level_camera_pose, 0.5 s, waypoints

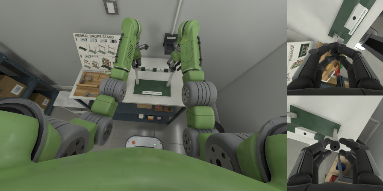R 207 556 484, 0 100 0, 96 0 29, 22, tips 18 -19 147, 18 19 147, -18 19 147, -18 -19 147. L -55 560 509, 1 100 -1, 37 -1 -93, 0, tips 20 2 145, 18 -4 146, -18 -1 145, -18 5 147. Base. Head 4 63. Camera 789, 0 90 44, 100 0 0
R552639371500600500596500529022t500500500i500500500m500500500r500500500 L486640377501600499537499407000t500500500i500500500m500500500r500500500 B500500500 E500500

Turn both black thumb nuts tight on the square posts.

R552640371500600500596500529003t500511500i500491500m500491500r500509500 Lt499486492i500522487m500522487r500475486
